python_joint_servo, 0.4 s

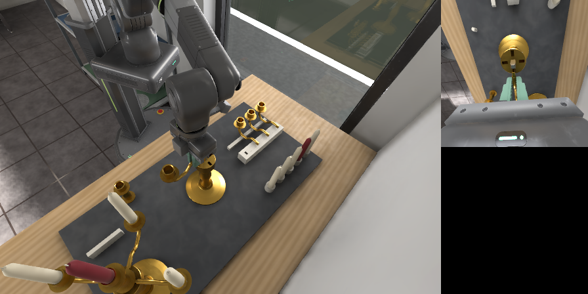R joints 40 52 57 -2 71 -103, 502 -464 227, -1 -2 -100, 89 -45 0, 8. Torso joints 468. Camera 649 -738 742, -16 54 -83, 94 33 4
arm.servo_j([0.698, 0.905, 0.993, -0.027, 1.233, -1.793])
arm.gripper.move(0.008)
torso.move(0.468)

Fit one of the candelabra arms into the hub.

arm.servo_j([0.698, 0.923, 1.010, -0.029, 1.196, -1.791])
arm.gripper.move(0.000)
